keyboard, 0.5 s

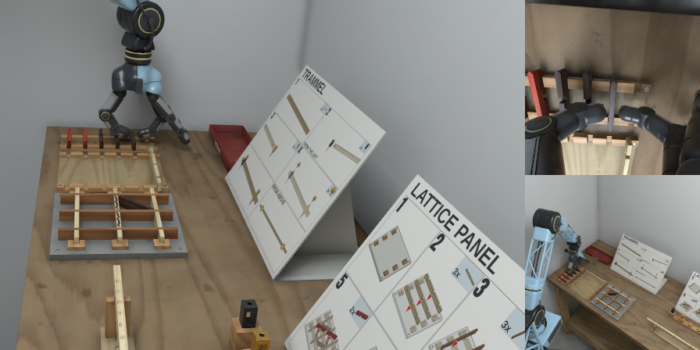R -242 554 1528, -1 100 -1, 97 1 25, 16, tips 0 -21 158, 30 119 162, 0 18 160, -30 118 163. Camera 569, 4 38 93, 99 -11 0

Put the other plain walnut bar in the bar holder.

> d1 r15 s2 index 0 2 -2 ring 0 2 -2
